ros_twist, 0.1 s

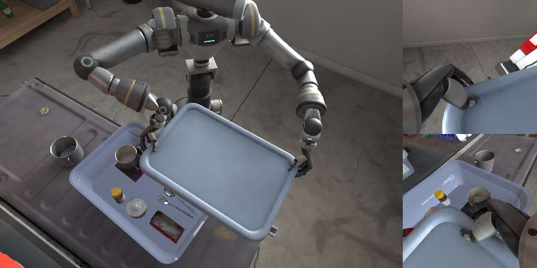R 445 -326 183, 72 1 -70, -41 -81 -43, 28, tips 14 22 104, 21 65 105, 3 61 105, -9 36 47, -19 36 43. L 679 238 180, 22 -73 -64, -71 -57 41, 23, tips 14 -19 105, 16 -58 106, 0 -53 107, -11 -47 102, -24 -45 92. Camera 980 -289 1132, -50 17 -85, 25 97 5

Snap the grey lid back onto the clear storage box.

right_twist: {linear: {x: -0.009, y: -0.223, z: 0.001}, angular: {x: 0.00, y: 0.00, z: -0.10}}
right_gripper: {position: 0.013}
right_thumb: {thumb_x: 0.000, thumb_y: 0.000, thumb_z: 0.000}
right_index: {index_x: 0.000, index_y: 0.000, index_z: 0.000}
right_middle: {middle_x: 0.000, middle_y: 0.000, middle_z: 0.000}
right_ring: {ring_x: 0.000, ring_y: 0.000, ring_z: 0.000}
right_little: {little_x: 0.000, little_y: 0.000, little_z: 0.000}
left_twist: {linear: {x: 0.012, y: -0.228, z: -0.003}, angular: {x: 0.00, y: 0.00, z: 0.00}}
left_gripper: {position: 0.009}
left_thumb: {thumb_x: 0.000, thumb_y: 0.000, thumb_z: 0.000}
left_index: {index_x: 0.000, index_y: 0.000, index_z: 0.000}
left_middle: {middle_x: 0.000, middle_y: 0.000, middle_z: 0.000}
left_ring: {ring_x: 0.000, ring_y: 0.000, ring_z: 0.000}
left_little: {little_x: 0.000, little_y: 0.000, little_z: 0.000}
